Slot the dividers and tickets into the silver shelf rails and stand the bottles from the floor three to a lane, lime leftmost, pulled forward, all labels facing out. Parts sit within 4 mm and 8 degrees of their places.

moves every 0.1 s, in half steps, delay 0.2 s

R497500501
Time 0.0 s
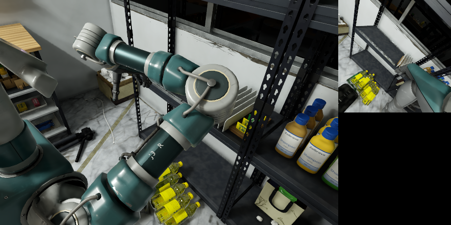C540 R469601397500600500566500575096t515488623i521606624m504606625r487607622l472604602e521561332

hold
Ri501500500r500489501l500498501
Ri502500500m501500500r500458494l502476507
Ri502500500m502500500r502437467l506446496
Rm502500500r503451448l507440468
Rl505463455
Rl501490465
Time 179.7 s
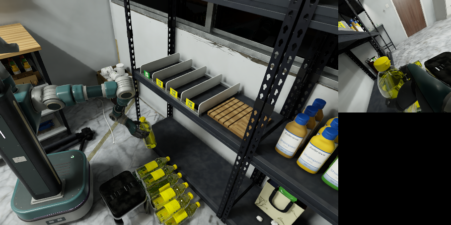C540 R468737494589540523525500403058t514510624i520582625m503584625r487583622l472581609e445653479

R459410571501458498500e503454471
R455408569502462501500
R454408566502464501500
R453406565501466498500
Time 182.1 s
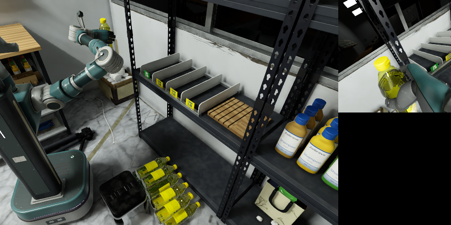C540 R406610572497542591600500503059t515510624i520582625m504584625r487583622l472581609e434607466

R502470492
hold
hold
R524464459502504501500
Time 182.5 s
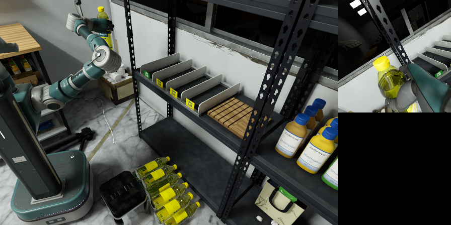C540 R407601571493540591600500507059t515510624i521582625m504584625r487583622l472581609e433606463

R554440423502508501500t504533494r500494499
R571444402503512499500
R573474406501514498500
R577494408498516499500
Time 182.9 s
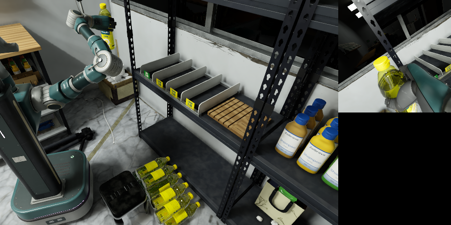C540 R417593558498539592600500502058t515510624i520582625m504584625r486583621l472581609e437611454

R577502408498518499500
R577508408500520500500
R577514408500522500500
R577518408500522500500
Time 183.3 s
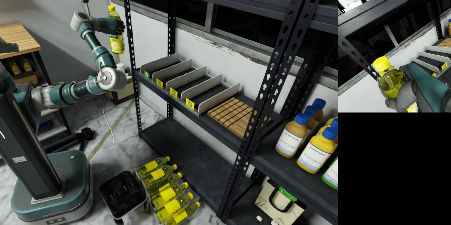C540 R432593541508539592600500491058t515510624i520582625m504584625r486583621l472581609e440620445

R577518408500522500500
R579518409500522500500e490554429
R578520411498520499500
R578520414498520499500
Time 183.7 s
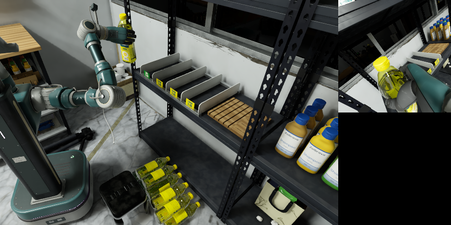C540 R450598520523539589597501475058t515510624i520582625m504584625r486583621l472581609e440631429

R578518414500522500500e490562457
R579518416500522500500e495564474
R581518420500520500500e498566487
R582516418500520500500e499568495
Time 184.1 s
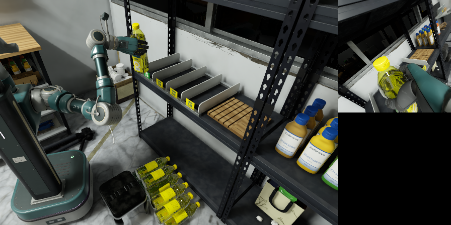C540 R468603501536539585592501461058t515510624i520582625m504584625r486583621l472581609e437644416

R583518421500520500500t503533494m501489499e498562499
R586518425500520500500e497552501
R588516429500520500500e498546503
R591516435500520500500e498532503
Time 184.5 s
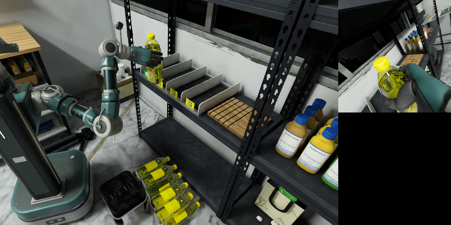C540 R490609480549539577584501446058t514510624i520582625m504584625r486583621l472581609e436660414

R595516440499520497500e497516498
R601516450499520497500e498508499
R605512467501518498500e507494511
R604506505500512500500e520478533
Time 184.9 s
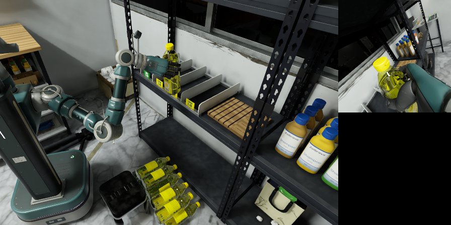C540 R512615466560540569575501434058t513510624i520582625m504584625r486583621l472581609e435665413

R602500543500506500500t506532494i500484498m500489498e528458547
R595498572e533456563
R590500583e533456575
R587506588
